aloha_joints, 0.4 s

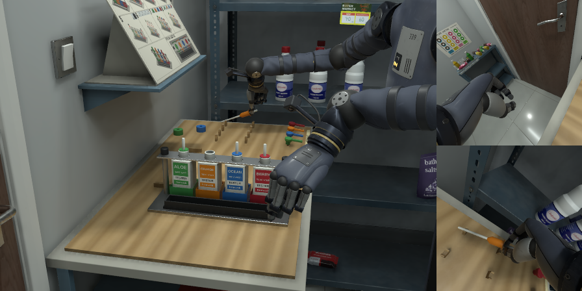R joints 13 62 -15 80 27 -92 104, 427 -649 78, 4 -1 -100, -25 -97 0, 0, tips 15 37 124, 16 55 125, 7 44 67, -10 41 59, -21 41 54. L joints 78 81 -94 124 32 -72 106, 500 410 203, 24 -5 -97, -69 -71 -14, 0, tips 15 -37 124, 17 -57 126, 6 -44 74, -10 -40 66, -21 -39 60. Torso joints 779. Base. Camera 627 1145 610, -3 -94 -35, -100 4 -1
[1.361, 1.422, -1.645, 2.159, 0.551, -1.249, 1.854, 0.00, 0.015, -0.037, 0.124, 0.017, -0.057, 0.126, 0.006, -0.044, 0.074, -0.010, -0.040, 0.066, -0.021, -0.039, 0.060, 0.226, 1.087, -0.270, 1.399, 0.471, -1.599, 1.824, 0.00, 0.015, 0.037, 0.124, 0.016, 0.055, 0.125, 0.007, 0.044, 0.067, -0.010, 0.041, 0.059, -0.021, 0.041, 0.054, 0.779, 0.000, 0.000, 0.000]

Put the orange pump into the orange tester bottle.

[1.360, 1.425, -1.644, 2.159, 0.551, -1.246, 1.853, 0.00, 0.015, -0.037, 0.124, 0.017, -0.057, 0.126, 0.006, -0.044, 0.074, -0.010, -0.040, 0.066, -0.021, -0.039, 0.059, 0.610, 0.988, -0.453, 1.123, 0.402, -1.842, 1.495, 0.00, 0.015, 0.043, 0.123, 0.017, 0.049, 0.123, 0.007, 0.044, 0.068, -0.010, 0.041, 0.059, -0.021, 0.041, 0.054, 0.780, 0.000, 0.000, 0.000]
